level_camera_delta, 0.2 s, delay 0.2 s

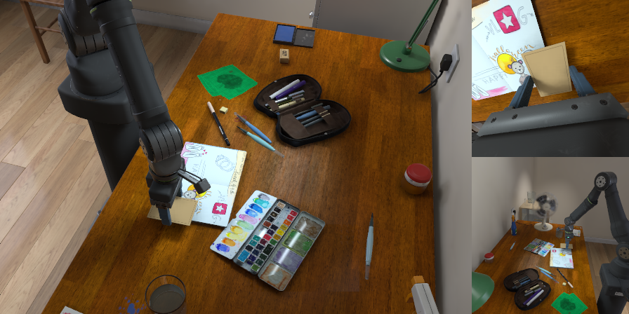R -143 850 597, 0 100 0, -22 0 -98, 73. Camera 903, 1 75 66, 100 -1 0

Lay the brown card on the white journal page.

R552516539500499500497
